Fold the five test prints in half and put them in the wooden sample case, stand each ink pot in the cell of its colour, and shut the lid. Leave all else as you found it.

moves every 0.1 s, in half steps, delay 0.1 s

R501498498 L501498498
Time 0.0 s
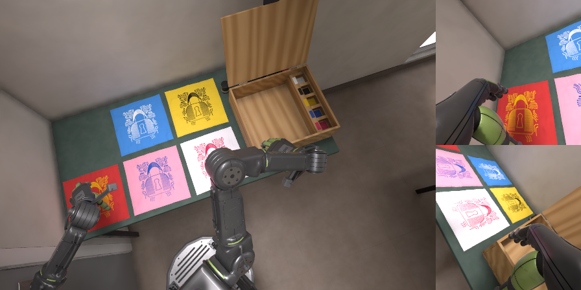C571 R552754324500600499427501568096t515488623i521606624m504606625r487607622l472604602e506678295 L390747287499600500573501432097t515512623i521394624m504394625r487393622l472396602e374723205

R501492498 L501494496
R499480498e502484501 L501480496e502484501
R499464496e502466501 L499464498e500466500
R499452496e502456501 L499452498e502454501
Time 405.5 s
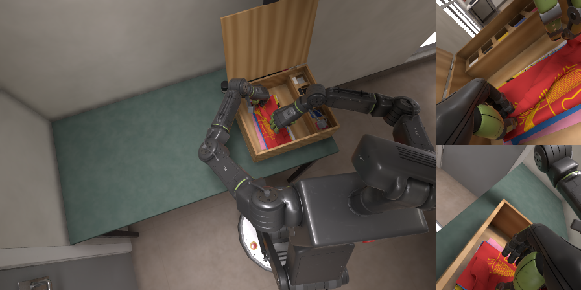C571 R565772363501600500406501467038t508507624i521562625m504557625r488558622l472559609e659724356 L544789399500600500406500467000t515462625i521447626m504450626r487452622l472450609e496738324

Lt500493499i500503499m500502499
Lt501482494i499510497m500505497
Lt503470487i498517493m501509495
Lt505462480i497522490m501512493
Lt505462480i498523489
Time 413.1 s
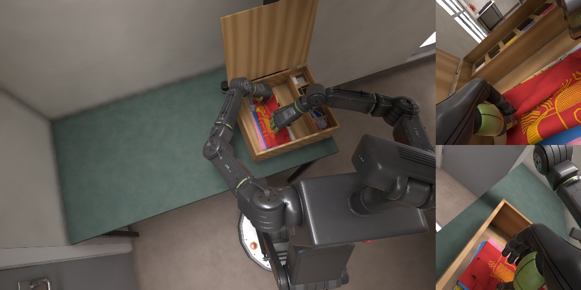C571 R565772363501600500406501467038t508507624i521562625m504557625r488558622l472559609e659724356 L549790404507600503406508467000t517460625i522448626m508450627r487453622l472451609e500739326

L501498496498500508500
L501498496499500504500
L501498496499500502500
hold
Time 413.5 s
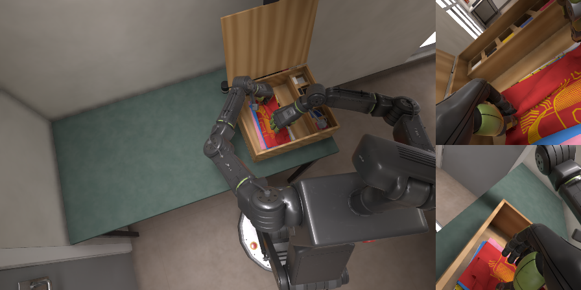C571 R565772363501600500406501467038t508507624i521562625m504557625r488558622l472559609e659724356 L549790403502600501406502467000t517460625i522448626m508449627r487453622l472451609e500737327

L501498498
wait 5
L501500498
L501502498
L501504498
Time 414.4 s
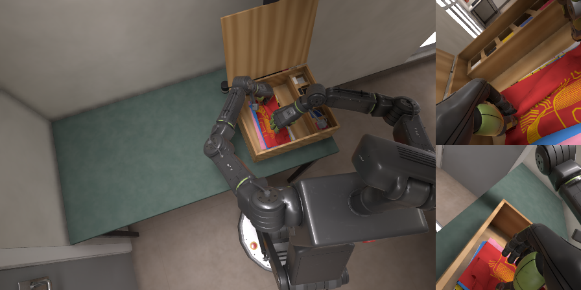C571 R565772363501600500406501467038t508507624i521562625m504557625r488558622l472559609e659724356 L549790403502600500406502467000t517460625i522448626m508449627r487453622l472451609e501738327

L501504498501500498500
L501504498
L501504498
L501502498
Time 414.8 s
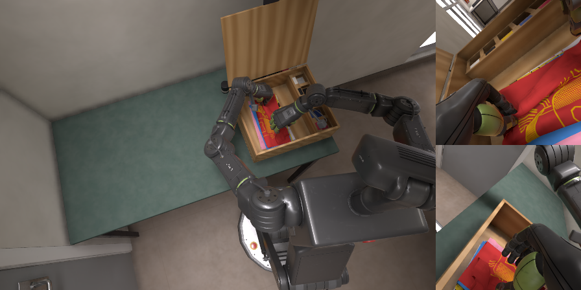C571 R565772363501600500406501467038t508507624i521562625m504557625r488558622l472559609e659724356 L549792403502600501406503467000t517460625i522448626m508449627r487453622l472451609e501738327

L501502498
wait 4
L502500499
hold
L501500496
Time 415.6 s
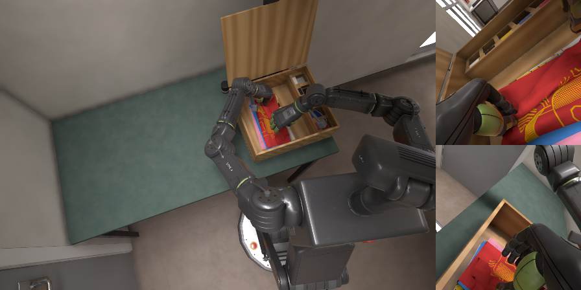C571 R565772363501600500406501467038t508507624i521562625m504557625r488558622l472559609e659724356 L549792403503600501406503467000t517460625i522448626m508450627r487453622l472451609e501738327

hold
L501502498
hold
hold
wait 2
